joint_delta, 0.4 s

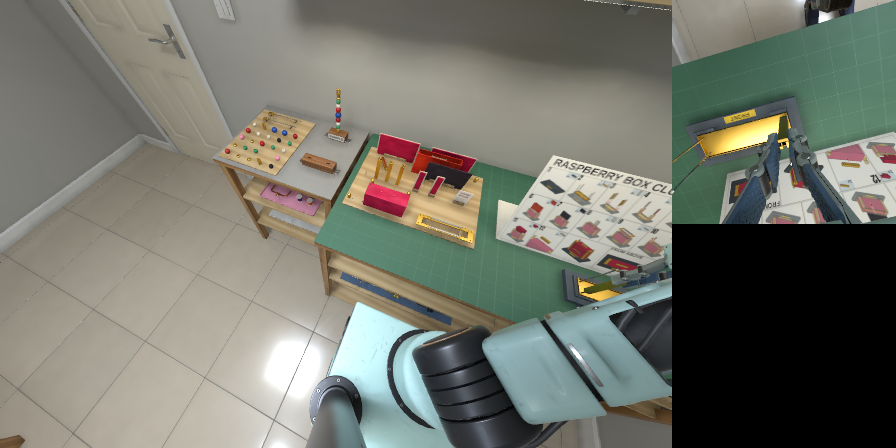R joints 48 49 0 73 2 57 -49, 448 -455 148, 4 0 -100, 0 100 0, 13. Torso joints 399. Base. Camera -18 163 720, 48 21 -85, 40 -91 0

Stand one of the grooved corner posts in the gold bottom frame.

R501513501508501477499487 B500500500
